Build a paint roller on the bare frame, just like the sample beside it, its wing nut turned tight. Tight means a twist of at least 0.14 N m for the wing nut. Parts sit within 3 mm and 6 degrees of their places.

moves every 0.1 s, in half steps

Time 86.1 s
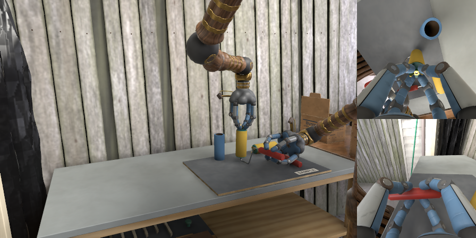C511 R596595528414513451475574563033t500474677i526496677m498526677r474505677e686516490 L574573567498600500437499578017t500518679i518500679m500482678r482500679e520484479

Rt497517491 L498496499498598499500
Rt497517490 L500498497498598499500e489466522
Rt497517490 L501498496500600500500e483436537
Rt497517491 L500496497500600500500m501501500e482406551
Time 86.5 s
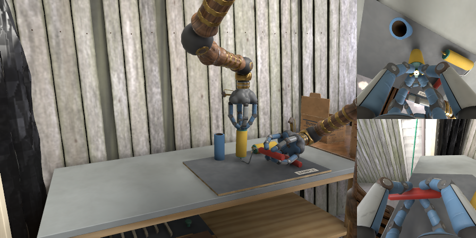C511 R596595528414513451475574563033t500474677i526496677m498526677r474505677e686516490 L574573567498600500499500600017t500518679i518500679m501482679r482500679e516474485

Rt497517491 L497482498498542499500t500499500m500501500e490450527
Rt497517491 L497462498498458499500e501532481
Rt497517491 L498464496501412498500e511564466
Rt497517490 L496484495503400500500m499500500
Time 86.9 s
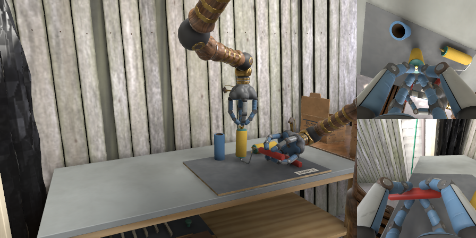C511 R596595528414513451475574563033t500474677i526496677m498526677r474505677e687516490 L574567567499600500497500600015t500518679i518500679m501483679r482500679e514474484

Rt497517491 L498496496502400501500t500501500m499499500
Rt497517491 L500500497500400500500
Rt497517491 L501500498503398500500
Rt497517490 L500500497503398500500
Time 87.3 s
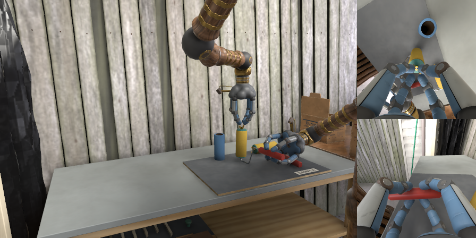C511 R596595528414513451475574563033t500474677i526496677m498526677r474505677e687516490 L574567567499600500428499569017t500518679i518500679m500482679r482500679e518482480

Rt497517490 L499498494502400501500e519522491
Rt497517491 L500498497502400501500
Rt497517491 L500498497503398500500
Rt497517491 L500500497503398500500
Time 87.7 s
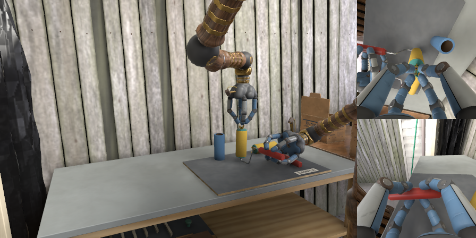C511 R596595528414513451475574563033t500474677i526496677m498526677r474505677e687516490 L574567567498600500400498508017t500519679i518500679m500482679r482500679e521488477

Rt497517491 L500500497502400501500e523518492
Rt497517491 L500498497502400501500
Rt497517491 L498498496503400500500
Rt497517490 L498498496503400500500
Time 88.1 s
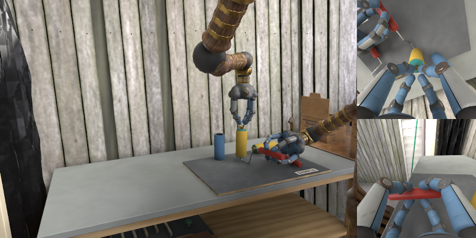C511 R596595528414513451475574563033t500474677i526496677m498526677r474505677e687516490 L574567567498600500430499429017t500519679i518500679m500482679r482500679e526493474

Rt497517490 L500500497503400500500e525514493
Rt497517491 L500498497503398500500
Rt497517491 L500498497503398500500
Rt497517491 L500500497501400498500
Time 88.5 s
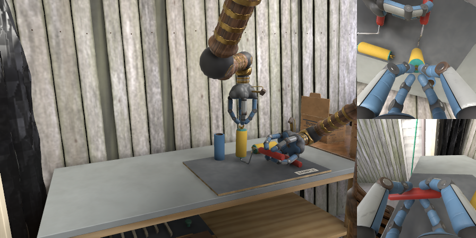C511 R596595528414513451475574563033t500474677i526496677m498526677r474505677e686516490 L574567567499600501500501400017t500519679i518500679m500482679r482500679e532498471

Rt497517491 L500498497502400501500
Rt497517491 L498498496502400501500e524510498
Rt497517491 L500498497503400500500
Rt497517490 L498510496503400500500
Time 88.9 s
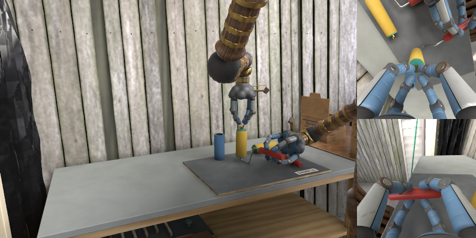C511 R596595528414513451475574563033t500474677i526496677m498526677r474505677e687516490 L574567567499600500570501429017t500519679i518500679m500482679r482500679e537501469

Rt497517490 L500530497502400501500
Rt497517491 L497534498502418501500
Rt497517491 L499530494502458501500e508504499
Rt497517491 Le496498502
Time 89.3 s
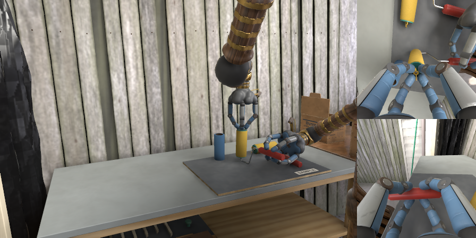C511 R596595528414513451475574563033t500474677i526496677m498526677r475505677e687516490 L574573567498600500598502478017t500519679i518500679m500482679r482500679e543503467

Rt497517491
Rt497517490
Rt497517490
Rt497517491
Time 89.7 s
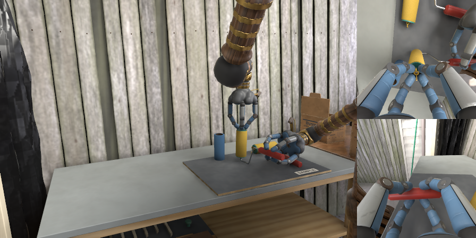C511 R596595528414513451475574563033t500474677i526496677m498526677r475505677e687516490 L574573567498600500598502478017t500519679i518500679m500482679r482500679e542504467

Rt497517491 L500496497
Rt497517491
Rt497517490
Rt497517490
Rt497517490
Rt497517491 L500498497500504500500
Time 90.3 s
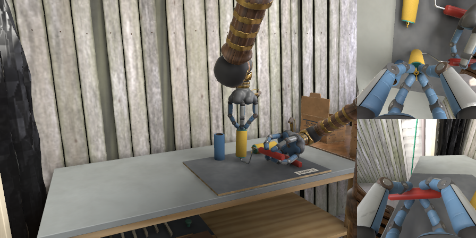C511 R596595528414513451475574563033t500474677i526496677m498526677r475505677e687516490 L574573567498600500597502478017t500519679i518500679m500482679r482500679e542504467

Rt497517491 L500498497500540500500
Rt497517491 L500498497498580499500
Rt497517491 L498498496498596499500
Rt497517491 L497500498498600499500i499502499
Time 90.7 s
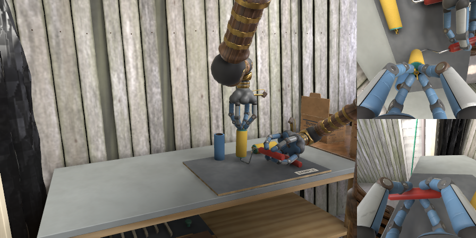C511 R596595528414513451475574563033t500474677i526496677m498526677r474505677e687516490 L574572567498600500581502441017t500519679i519499679m500482679r481500679e539502468

Rt497517491 L500500497497602500500e474478518
Rt497517490 L500498497497602500500
Rt497517490 L498498496498600499500
Rt497517490 L500498497498600499500i500502500r501499499
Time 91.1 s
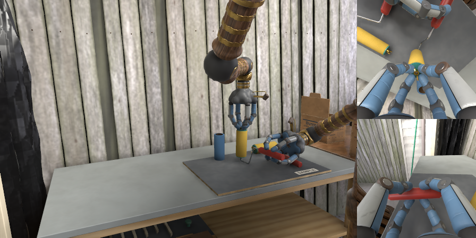C511 R596595528414513451475574563033t500474677i526496677m498526677r474505677e687516490 L574573567498600500516501401017t500519679i518499679m500482679r481500679e534499470

Rt497517491 L500498497498602499500e477474518
Rt497517491 L498498496497602500500i499503500
Rt497517491 L497498498497600500500
Rt497517491 L500496497498600499500
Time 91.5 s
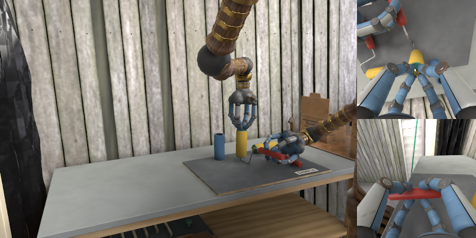C511 R596595528414513451475574563033t500474677i526496677m498526677r475505677e686516490 L574573567498600500435499424017t500519679i518500679m500482679r481500679e529494473

Rt497517490 L500496497498600499500e477474518
Rt497517490 L498498499500600500500
Rt497517491 L497498498499602502500
Rt497517491 L498496496497602500500i500501499
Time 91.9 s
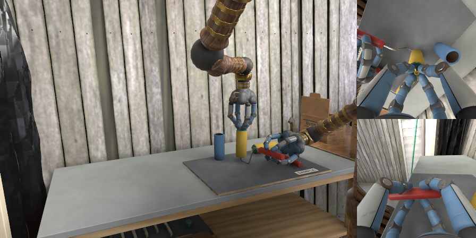C511 R596595528414513451476574563033t500474677i526496677m498526677r475505677e687516490 L574573567498600501400498492017t500519679i518501679m500482679r481500679e524490476

Rt497517491 L498498496498600499500e485470521
Rt497517491 L500498497498600499500r502498499
Rt497517491 L500496497498602499500
Rt497517490 L500498497497602500500
